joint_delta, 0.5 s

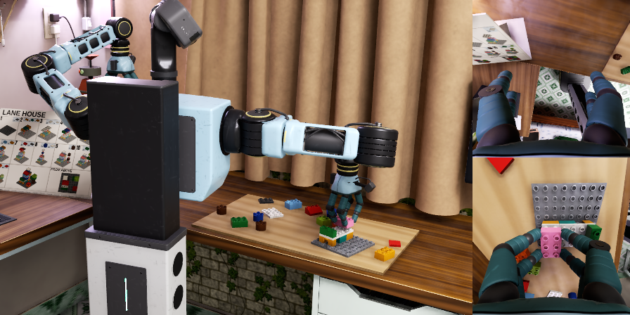R joints 95 93 -109 118 -97 78 52, 364 -410 824, 0 0 -100, -89 45 0, 25, tips 19 -21 130, 19 21 131, -19 20 131, -19 -21 131. L joints 126 62 -100 90 107 -112 120, 452 349 1106, 0 0 -100, 0 -100 0, 112, tips 19 66 131, 19 -66 131, -19 -66 131, -19 66 131. Torso joints 631. Base. Camera -1283 -651 1453, 91 32 -27, 33 -94 1

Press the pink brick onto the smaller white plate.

R491494493493495485495485t500521491i500467483m500467482r500533483 B500500500
